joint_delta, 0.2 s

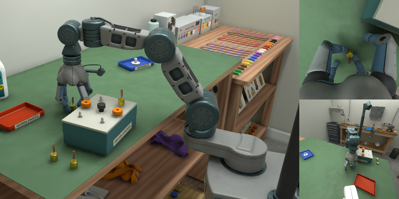R joints 7 -16 28 66 -3 87 -43, 660 54 1078, 0 0 -100, 57 82 0, 25, tips 0 -20 153, 67 0 157, 0 24 160, -66 0 158. Torso joints 594. Base. Camera 151 1064 1653, 21 -87 -44, -97 -25 5

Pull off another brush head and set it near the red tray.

R482521495482520522478514t500490504i491500500m500506497r508500499 B500500500
